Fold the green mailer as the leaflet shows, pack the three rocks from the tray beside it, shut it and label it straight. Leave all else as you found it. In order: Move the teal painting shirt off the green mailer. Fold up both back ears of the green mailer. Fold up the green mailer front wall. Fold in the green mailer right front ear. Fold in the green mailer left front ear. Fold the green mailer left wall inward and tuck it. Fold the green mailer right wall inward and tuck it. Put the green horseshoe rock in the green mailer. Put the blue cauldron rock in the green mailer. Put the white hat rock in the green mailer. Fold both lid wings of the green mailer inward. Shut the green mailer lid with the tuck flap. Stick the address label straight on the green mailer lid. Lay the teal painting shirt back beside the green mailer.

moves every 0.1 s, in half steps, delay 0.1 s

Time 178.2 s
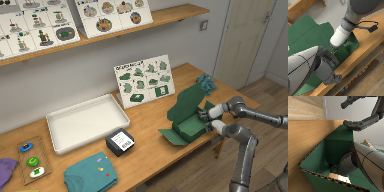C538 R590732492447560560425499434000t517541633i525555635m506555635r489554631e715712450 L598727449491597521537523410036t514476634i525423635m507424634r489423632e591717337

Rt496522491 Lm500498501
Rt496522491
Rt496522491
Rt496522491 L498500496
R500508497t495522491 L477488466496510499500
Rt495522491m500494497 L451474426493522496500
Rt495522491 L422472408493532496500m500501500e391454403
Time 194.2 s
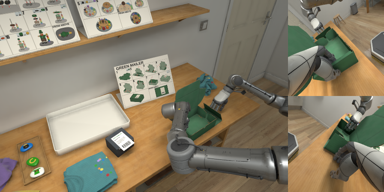C538 R622735505500600500415500448035t514525634i525577635m507575635r488577631e710698471 L551730456494600496420493440004t517460633i524440633m507439633r489439630e532655361

R482502490m500505501 Lt503473488
R487500491499500504500m500507501 Lt503473488
R490496493492500515500m500510502 Lt503473488
R496494496487500523500m500509502 Lt503473488
R496492496480500531500 Lt503473488
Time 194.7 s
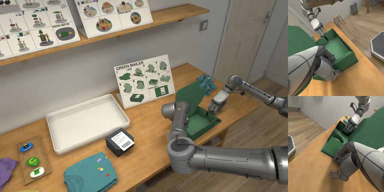C538 R619735504496600498415495448035t514524634i525576635m507575635r488577631e709699470 L551730456494600496420493440004t517460633i524440633m507439633r489439630e532655361

R493490493478500536500m500505501 Lt503473488
R488488489475500542500m500505501 Lt503473488
R487488488476500538500m500503501 Lt503473488
R490492493485500522500 Lt503473488
Rm500500501 Lt503473488
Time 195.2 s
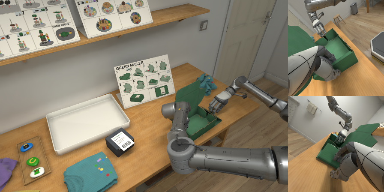C538 R615731501463590478423457453037t514525634i525576635m507581636r488577631e711703465 L551730456494600496420493440004t517460633i524440633m507439633r489439630e532655361

Rm500499500 Lt503473488
Rm500499499 Lt503473488
Rm500498499 Lt503473488
Rm500498499 Lt503473488
R500502497m500498500 Lt503473488
Lt503473488
Rm500499500 Lt503473488
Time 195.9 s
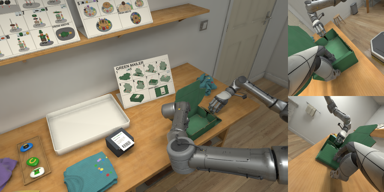C538 R615731501462590477423456454036t514525634i525576635m507578635r488577631e711703465 L551730456494600496420493440004t517460633i524440633m507439633r489439630e532655361

Ri501501501 Lt503473488
Lt503473488
Ri501502501 Lt503473488
Lt503473488
R500502500497500503500 Lt503473488
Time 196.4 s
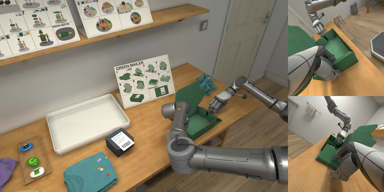C538 R615731500462590477423456454035t514525634i525576636m507577635r488577631e711703464 L551730456494600496420493440004t517460633i524440633m507439633r489439630e532655361

R498502496488498519500i500502500 Lt503473488
R496504496478496536500 Lt503473488
R491506495474498544500 Lt503473488
R487506496475500539500 Lt503473488
R484506494484500523500 Lt503473488
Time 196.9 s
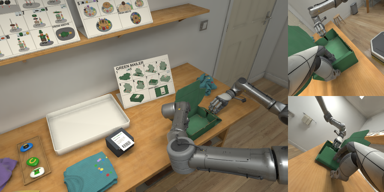C538 R613731499445576465436435460036t514525634i525577636m507577635r488577631e708705462 L551730456494600496420493440004t517460633i524440633m507439633r489439630e532655361

R484504491493500510500 Lt503473488
R487502491 Lt503473488
R487502491t499497501i499500500 Lt503473488
Lt503473488
Ri500499499 Lt503473488
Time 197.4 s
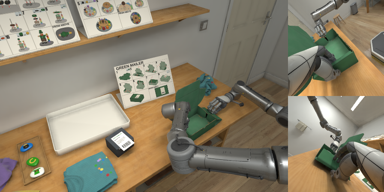C538 R610731497437566460444425465035t515526634i525578636m507576635r488577631e704706460 L551730456494600496420493440004t517460633i524440633m507439633r489439630e532655361

Rt499497501i500499500 Lt503473488
Rt499496501 Lt503473488
R497502497 Lt503473488
R496500496m500501501 Lt503473488
R494498495 Lt503473488
R493494496t499496501 Lt503473488
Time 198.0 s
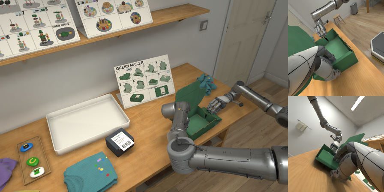C538 R609731497437567460444425465035t514525634i525577636m507577636r488577631e704706460 L551730456494600496420493440004t517460633i524440633m507439633r489439630e532655361

R494488497t499497500 Lt503473488
R493482496501500499500 Lt503473488
R491476492503500497500 Lt503473488
R487472491504500493500t500503500 Lt503473488
R485472489504500493500 Lt503473488
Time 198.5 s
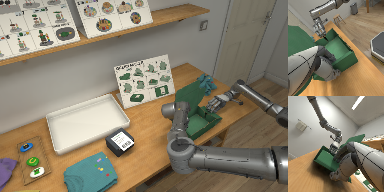C538 R607727495438568461442427464042t513519635i525577636m507577636r488577631e704707460 L551730456494600496420493440004t517460633i524440633m507439633r489439630e532655361

R488480492t501506499m500500499 Lt503473488
Rt501508499 Lt503473488
R497500497500500500500t502509499 Lt503472488
Rt501508499i500497499m500499500r500498500 Lt503472488
R500500497499500501500t501512498i500495499m500497500r500494500 Lt503472488
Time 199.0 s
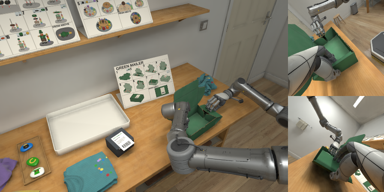C538 R606724495440571463440429463042t513519635i525577636m507578635r488577631e705706460 L550730456494600496420493440004t517460633i524441633m506440632r489439630e532655361

R504500501491500513500t501516497i500492498m500496499 Lt503472488
R507502504484500526500t501516497 Lt503472488
R509504505482500532500t501513498 Lt503472488
R507504504480500531500t500508499r500499500 Lt503472488
R504502501487500520500t499503500i500499501m500499501 Lt503472488
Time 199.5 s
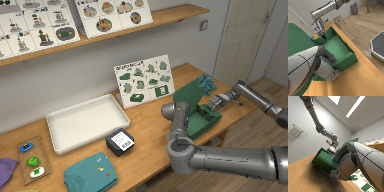C538 R607723495429554456454416471027t515529633i525571634m507574634r489571631e703707459 L550730456494600496420493440004t517461633i524441633m506440632r489439630e532655361

Rt499500500m500500501r500498500 Lt503472488
Rt499499500i500501501r500499500 Lt503472488
Rt499499500i500502500m500501500 Lt503472488
Rt499500500 Lt503472488
Rt499500500 Lt503472488
